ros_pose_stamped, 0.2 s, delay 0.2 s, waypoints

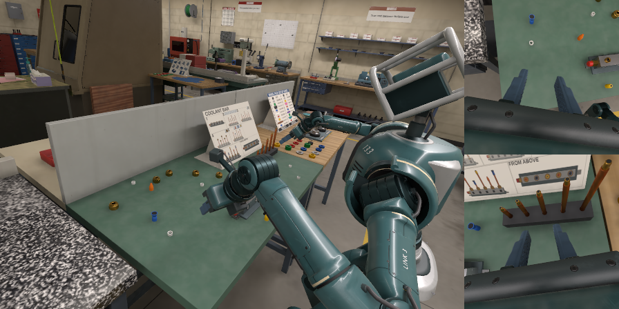R 523 -382 132, 68 8 -73, 12 -99 0, 38. L 400 409 208, 58 -21 -79, -34 -94 0, 45. Base. Camera 116 829 586, 46 -78 -42, -83 -54 10
right_pose: {position: {x: 0.5228, y: -0.3823, z: 0.1318}, orientation: {x: -0.929, y: -0.055, z: -0.365, w: 0.022}}
right_gripper: {position: 0.0381}
left_pose: {position: {x: 0.3996, y: 0.4088, z: 0.2076}, orientation: {x: 0.930, y: -0.166, z: 0.323, w: 0.055}}
left_gripper: {position: 0.0452}
base: {forward: 0.0000, left: 0.0000, turn_left: 0.000}

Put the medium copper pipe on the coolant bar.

right_pose: {position: {x: 0.5706, y: -0.3750, z: 0.0858}, orientation: {x: -0.923, y: -0.006, z: -0.385, w: 0.000}}
left_pose: {position: {x: 0.3997, y: 0.4089, z: 0.2077}, orientation: {x: 0.930, y: -0.167, z: 0.322, w: 0.055}}
base: {forward: 0.0002, left: -0.0003, turn_left: 0.000}
